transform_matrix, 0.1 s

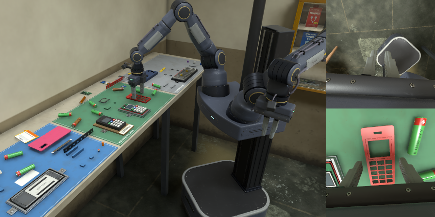R 488 -232 882, 0 0 -100, -71 -70 1, 72. L 200 473 1024, 0 0 -100, 58 -82 0, 15. Base. Camera 772 1070 1535, -27 -83 -49, -95 31 1
right matrix: 0.702 -0.712 -0.003 0.488 -0.712 -0.702 -0.004 -0.232 0.001 0.005 -1.000 0.882; gripper: 0.072
left matrix: 0.818 0.575 0.003 0.200 0.575 -0.818 -0.003 0.473 0.000 0.004 -1.000 1.024; gripper: 0.015
base: 0.000 0.000 0.000

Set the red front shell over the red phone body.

right matrix: 0.705 -0.709 -0.003 0.488 -0.709 -0.705 -0.004 -0.232 0.001 0.005 -1.000 0.874
left matrix: 0.818 0.575 0.004 0.200 0.575 -0.818 -0.003 0.473 0.001 0.005 -1.000 1.024
